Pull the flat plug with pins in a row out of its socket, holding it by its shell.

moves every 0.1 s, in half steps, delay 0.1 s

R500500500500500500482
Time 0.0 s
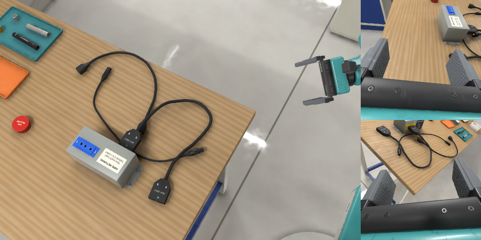C563 R565715382403520489479448583094 L467728272419519555557507582094

R484504498501496496500
R458508497501488492500
R431514495501482485500
R412518495503480480500
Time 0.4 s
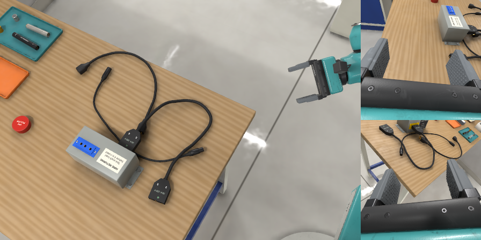C563 R556717382405526482470449580076 L467728272419519555557507582094

R400522494504482478500
R397522495506484479500
R396522497506486479500
R396522497503490480500
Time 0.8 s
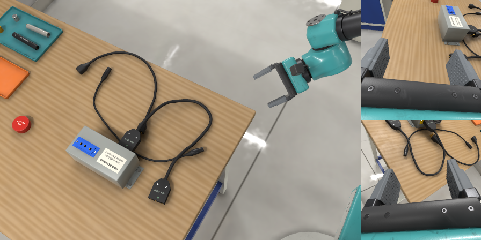C563 R534721381414542471452452573076 L467728272418519555557507582094

R394522496502492484500
R397522495499492485500
R397522495497492484500
R395524495497492486500
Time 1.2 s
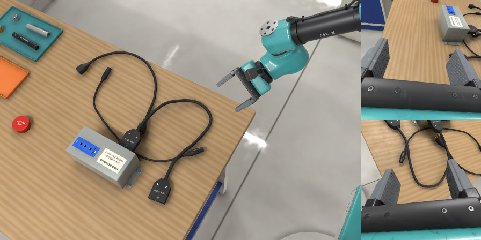C563 R511726380422552465441459570076 L467728272418519555557507582094

R395526495494492487500
R397526495490492488500
R398524493488490487500
R398526492489488485500
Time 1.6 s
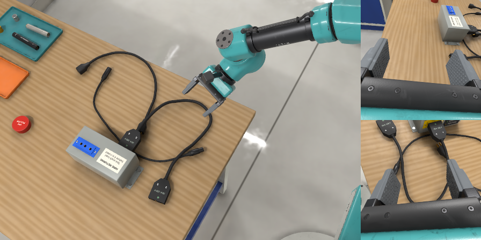C563 R488731379431557456432470567076 L467728272419519555557507582094

R398528492489486485500
R398532492487484484500
R402532489487484482500
R402536489489484483500
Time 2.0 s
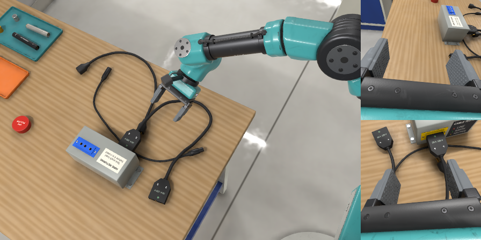C563 R466738377445561443422486561076 L467728272418519555557507582094

R407538486492486486500
R416542485494486487500
R432540483495488490500
R453542482497490490500
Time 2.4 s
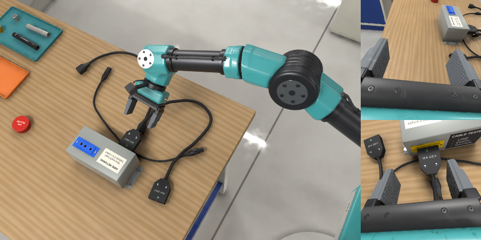C563 R448746373458564435415497552076 L467728272418519555557507582094

R473530488498494493500
R488516493
R498502499
hold
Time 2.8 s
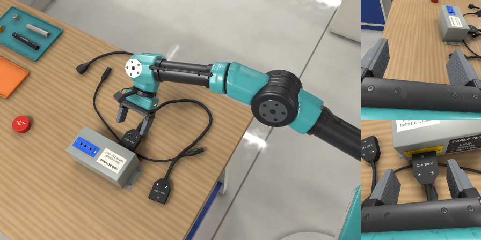C563 R444750371462564434413500550076 L467728272419519555557507582094

hold
R493522491
R484542481
R479552475
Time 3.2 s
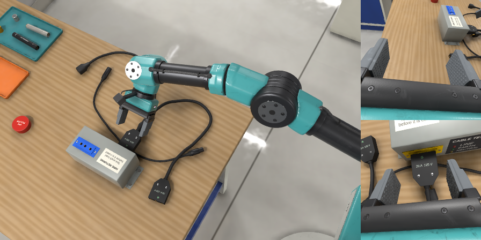C563 R443753370462564434413500550076 L467728272419519555557507582094

R481548476
R486542480
R489532485500502500500
R495516492
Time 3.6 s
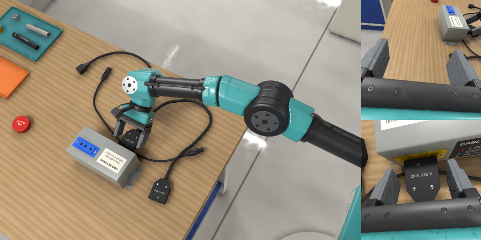C563 R439764365462564434414500551076 L467728272419519555557507582094

R499504497
R500500500
R500502500500500500466
R500500500
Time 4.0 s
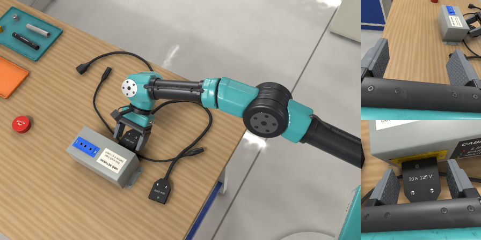C563 R439764365461564434414500551071 L467728272419519555557507582094

hold
hold
hold
hold
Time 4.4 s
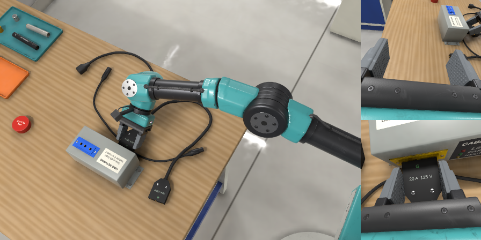C563 R439764365461564434414500551054 L467728272419519555557507582094

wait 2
R502500505
R507500511
R510500519
R514500525
R518500532 L500500500
R522498538
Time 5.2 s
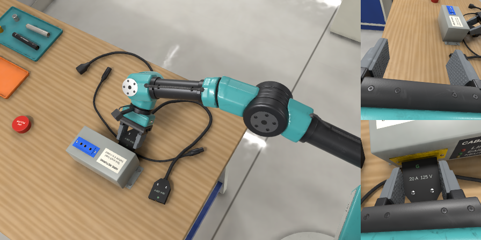C563 R439764366461563433414500551054 L467728272419519555557507582094

R521498540
R515498527
R510500514 L500500500
hold
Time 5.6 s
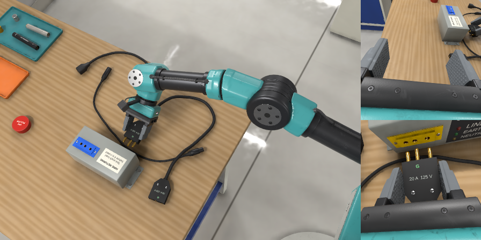C563 R443764373461564434414500551054 L467728272419519555557507582094

hold
R500500500 L500500500
R499500504
R487496517500506500500
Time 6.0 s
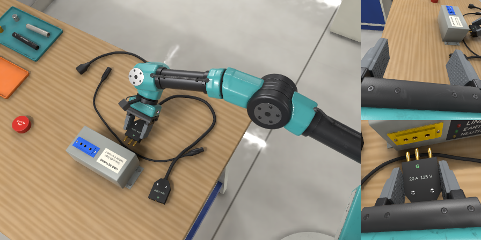C563 R444764373461564434414500551054 L467728272419519555557507582094

R477492532500514500500
R468494546500524500500
R461498552502530501500
R462506550502530501500
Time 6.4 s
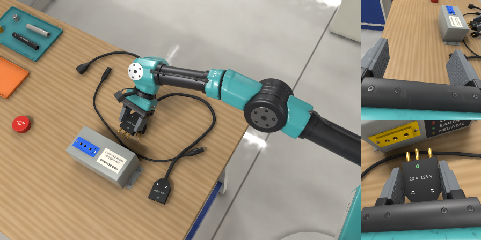C563 R438763381453564440421501562054 L467728272419519555557507582094

R466514545499530502500
R471524536500526500500
R479530526500520500500
R487532518500514500500
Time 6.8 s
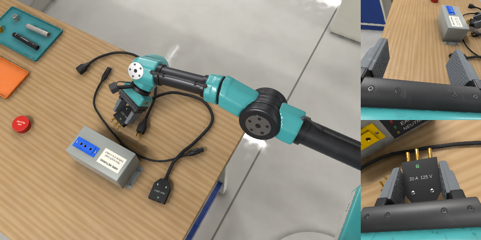C563 R431768390441564451437501577054 L467728272419519555557507582094

R493528512502510501500
R497522503
R497516501
hold
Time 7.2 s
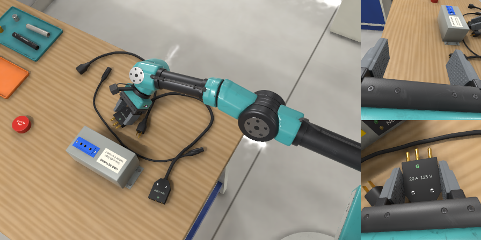C563 R430773392439565455440500580054 L467728272419519555557507582094

R500506500
hold
hold
R500500500500500500500
L500500500
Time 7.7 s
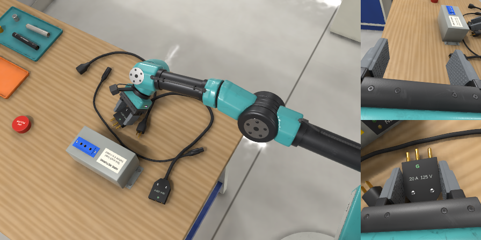C563 R430773392439565455440500580054 L467728272419519555557507582094

hold
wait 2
R500500500500500500518
hold
hold
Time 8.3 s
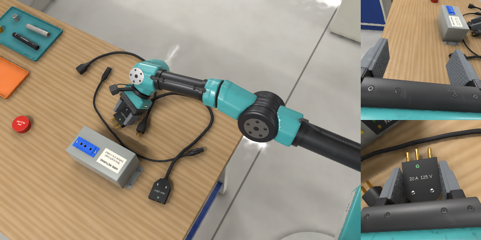C563 R430773392439565455440500580054 L467728272419519555557507582094

hold
hold
hold
R500496500
R501478498497500501500
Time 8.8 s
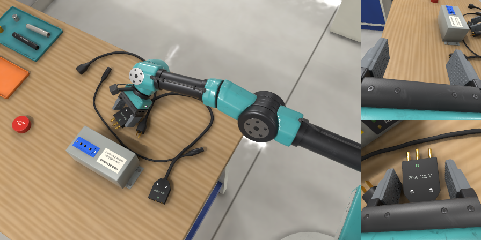C563 R430773392439565455440500580072 L467728272419519555557507582094

R504454500
R513432500
R522416500
R534412500
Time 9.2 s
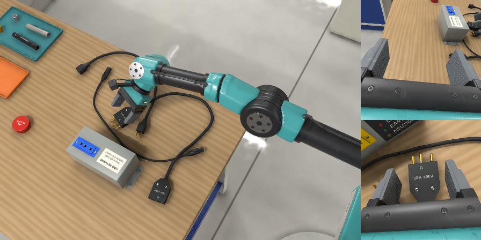C563 R431764392438564454440500580072 L467728272419519555557507582094

R547418501
R554430499
R546452498
R526476499
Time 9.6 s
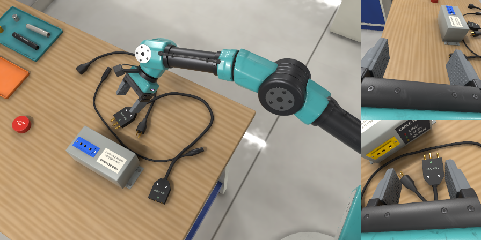C563 R441746392438564454441500580072 L467728272419519555557507582094

R508494501
hold
hold
hold
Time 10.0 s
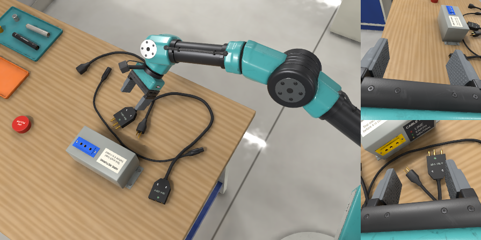C563 R444743392438564454440500580072 L467728272419519555557507582094

hold
hold
hold
hold
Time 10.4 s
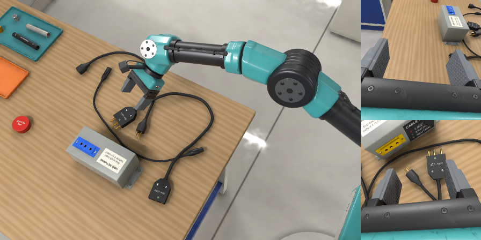C563 R444743392439564454440500580072 L467728272419519555557507582094

hold
hold
hold
hold
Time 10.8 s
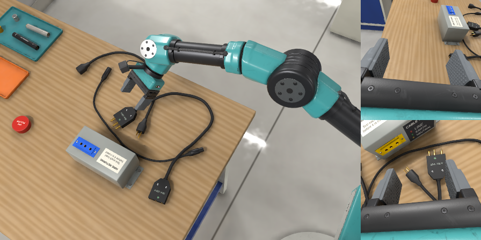C563 R444743392439564454440500580072 L467728272419519555557507582094

done
